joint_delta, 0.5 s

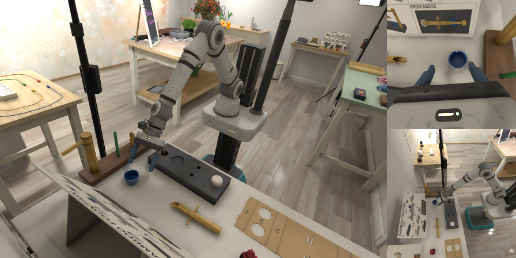R joints 6 37 105 105 13 61, 732 -22 66, 66 15 -74, 21 -98 0, 84. Torso joints 488. Base. Camera 1109 433 647, -70 -44 -56, -58 81 10

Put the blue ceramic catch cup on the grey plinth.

R507512483528485487500 B500500500
